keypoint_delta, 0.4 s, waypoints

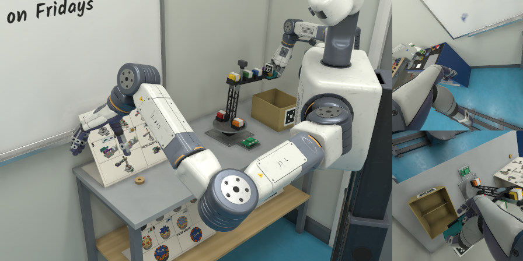R 417 750 1956, 9 79 60, -49 56 -67, 40, tips 15 9 124, 15 84 125, 6 44 74, -10 40 66, -22 39 59. L -219 557 911, 0 100 0, 98 0 -18, 96, tips 15 12 123, 21 -106 124, 4 -106 125, -13 -107 122, -28 -104 102. Base. Camera 1039, 1 48 87, 100 -1 0

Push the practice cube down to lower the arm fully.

R501476514525500493491496511t500501500i500500500m500500499r500500500l501501499 L500501501500499499500499499 B500500500
